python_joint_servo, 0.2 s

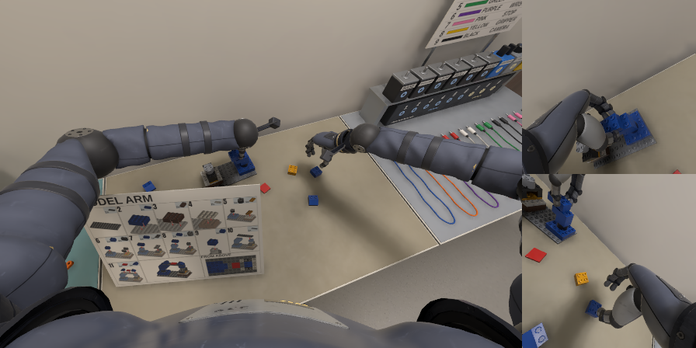R joints 68 47 -95 93 55 -35 29, 571 -176 95, 0 0 -100, 84 54 0, 43, tips 15 18 124, 24 76 125, 7 75 125, -10 40 66, -21 39 60. L joints 67 22 -93 88 32 -86 104, 584 95 107, 0 0 -100, -86 -50 0, 26, tips 15 -25 124, 24 -66 125, 6 -67 125, -10 -43 56, -22 -42 51. Torso joints 834. Base. Head 2 57. Camera 119 2 692, 54 2 -84, 3 -100 0
right.servo_j([1.185, 0.825, -1.666, 1.626, 0.961, -0.610, 0.501])
right.gripper.move(0.043)
right.move_thumb(0.015, 0.018, 0.124)
right.move_index(0.024, 0.076, 0.125)
right.move_middle(0.007, 0.075, 0.125)
right.move_ring(-0.010, 0.040, 0.066)
right.move_little(-0.021, 0.039, 0.060)
left.servo_j([1.176, 0.382, -1.628, 1.532, 0.565, -1.496, 1.822])
left.gripper.move(0.026)
left.move_thumb(0.015, -0.025, 0.124)
left.move_index(0.024, -0.066, 0.125)
left.move_middle(0.006, -0.067, 0.125)
left.move_ring(-0.010, -0.043, 0.056)
left.move_little(-0.022, -0.042, 0.051)
torso.move(0.834)
base.move(0.000, 0.000, 0.000)
head.move(0.029, 0.999)

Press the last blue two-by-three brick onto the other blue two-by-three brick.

right.servo_j([1.186, 0.824, -1.667, 1.625, 0.963, -0.610, 0.499])
right.move_thumb(0.014, 0.018, 0.124)
left.servo_j([1.170, 0.380, -1.630, 1.527, 0.561, -1.492, 1.825])
left.gripper.move(0.011)
left.move_thumb(0.019, -0.053, 0.115)
left.move_index(0.021, -0.051, 0.120)
left.move_middle(0.005, -0.054, 0.120)
left.move_ring(-0.010, -0.044, 0.056)
left.move_little(-0.021, -0.042, 0.050)
